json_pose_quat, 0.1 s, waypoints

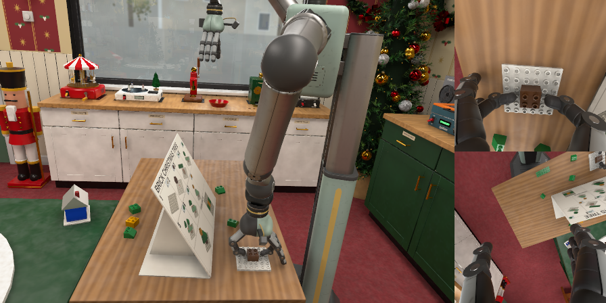R 409 -38 526, 0 0 -100, 0 100 0, 126, tips 0 -75 145, 23 74 147, 0 74 147, -23 74 147. L 131 429 18, -1 -1 -100, 96 28 -1, 41, tips 0 30 128, 23 -85 141, 0 -29 130, -23 -85 141. Base. Camera 64 1168 621, 20 -91 -36, -97 -24 6
{"right": {"position": [0.409, -0.038, 0.526], "rotation": [0.001, 0.000, -1.000, 0.001], "gripper": 0.126, "thumb": [0.000, -0.075, 0.145], "index": [0.023, 0.074, 0.147], "middle": [0.000, 0.074, 0.147], "ring": [-0.023, 0.074, 0.147]}, "left": {"position": [0.131, 0.429, 0.018], "rotation": [0.001, 0.600, 0.800, -0.006], "gripper": 0.041, "thumb": [0.000, 0.030, 0.128], "index": [0.023, -0.085, 0.141], "middle": [0.000, -0.029, 0.130], "ring": [-0.023, -0.085, 0.141]}, "base": [0.000, 0.000, 0.000]}

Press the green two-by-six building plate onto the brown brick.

{"right": {"rotation": [0.001, 0.000, -1.000, 0.000]}, "left": {"position": [0.131, 0.427, 0.030], "rotation": [0.002, 0.606, 0.796, -0.003], "gripper": 0.049, "thumb": [0.000, 0.034, 0.129], "index": [0.023, -0.097, 0.133], "middle": [0.000, -0.032, 0.131], "ring": [-0.023, -0.098, 0.132]}}
